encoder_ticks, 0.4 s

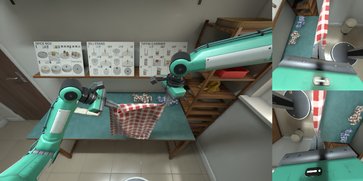R joints 132 37 -126 123 114 -67 145, 463 -159 1305, 0 0 -100, 96 27 0, 2. L joints 31 28 -17 134 71 -100 149, 461 114 1277, 23 -64 -74, -96 -3 -27, 2. Torso joints 879. Base. Head 0 42. Camera 140 0 1677, 74 0 -67, 0 -100 0
3545,2470,616,3445,3347,1282,3696,2,2401,2371,1852,3573,2854,908,3738,2,879,0,0,2048,2048,2526

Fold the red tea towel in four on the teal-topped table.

3553,2475,620,3475,3345,1285,3725,0,2379,2382,1863,3597,2866,905,3752,0,879,0,0,2048,2048,2526
